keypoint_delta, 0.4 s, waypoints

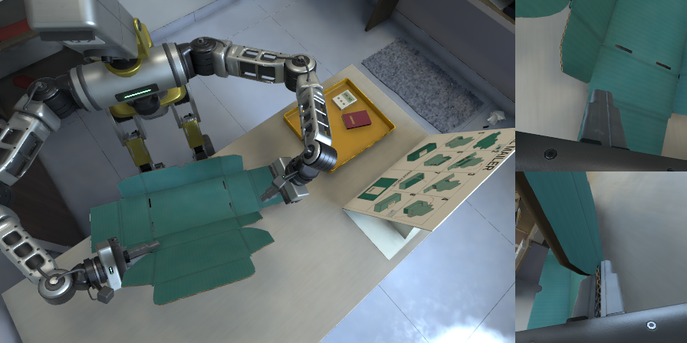R -223 768 104, 82 36 45, 17 61 -78, 3. L 60 770 241, -53 82 -22, -38 0 92, 0. Base. Camera 854, 4 92 38, 100 -5 0

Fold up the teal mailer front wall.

R492517511504513483508493485 L499499501502501498502501498 B500500500
